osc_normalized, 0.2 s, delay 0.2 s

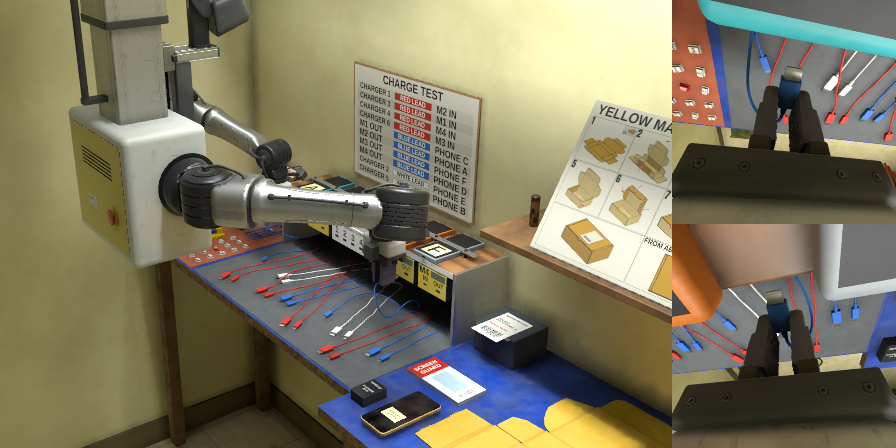R 461 -258 954, 1 0 -100, 0 -100 0, 15. L 450 193 957, 0 0 -100, 0 -100 0, 15. Camera -680 -1661 1854, 54 75 -39, 81 -58 0

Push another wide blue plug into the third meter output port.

[0.057, -0.004, -0.002, 0.003, -0.017, -0.001, 1.00, 0.000, 0.000, 0.000, 0.000, 0.000, 0.000, 0.99]
